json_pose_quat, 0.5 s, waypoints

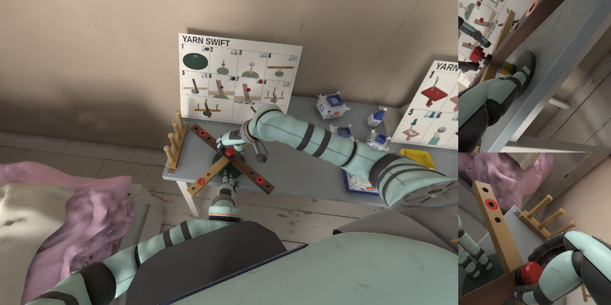R 412 -149 94, 0 -2 -100, 58 82 -1, 38, tips 12 14 104, 18 64 106, 3 64 105. L 301 -91 -1, 9 11 -99, -90 44 -4, 25, tips 47 -87 63, 22 -120 82, 4 -129 85. Base. Camera 109 -17 672, 46 -20 -87, -33 -94 4
{"right": {"position": [0.412, -0.149, 0.094], "rotation": [0.001, 0.302, 0.953, -0.008], "gripper": 0.038, "thumb": [0.012, 0.014, 0.104], "index": [0.018, 0.064, 0.106], "middle": [0.003, 0.064, 0.105]}, "left": {"position": [0.301, -0.091, -0.001], "rotation": [0.070, -0.527, 0.847, 0.022], "gripper": 0.025, "thumb": [0.047, -0.087, 0.063], "index": [0.022, -0.120, 0.082], "middle": [0.004, -0.129, 0.085]}, "base": [0.000, 0.000, 0.000]}

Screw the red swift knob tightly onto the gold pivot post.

{"right": {"position": [0.415, -0.152, 0.096], "rotation": [-0.001, -0.238, 0.971, 0.000], "gripper": 0.039, "thumb": [0.013, 0.014, 0.104], "middle": [0.003, 0.064, 0.106]}, "left": {"position": [0.301, -0.090, -0.006], "rotation": [0.060, -0.525, 0.848, 0.038], "gripper": 0.010, "index": [0.023, -0.120, 0.082], "middle": [0.006, -0.119, 0.095]}}
